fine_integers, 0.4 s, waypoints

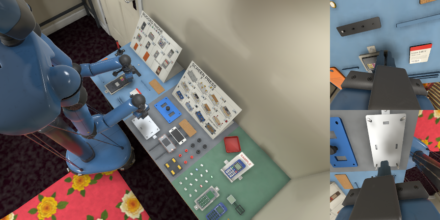R 367 -271 90, 0 0 -100, -99 -15 1, 0. L 473 37 28, 0 0 -100, -38 -93 0, 9. Base. Camera 151 -775 1407, 25 31 -92, 79 -62 0
36686,-27079,9040,23812,-20393,-6,0,47336,3690,2805,-30799,6036,12,950,0,0,0

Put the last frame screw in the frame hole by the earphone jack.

36689,-27078,9042,23812,-20395,-8,38,47294,3740,3027,-30798,6036,11,1778,5,-16,1
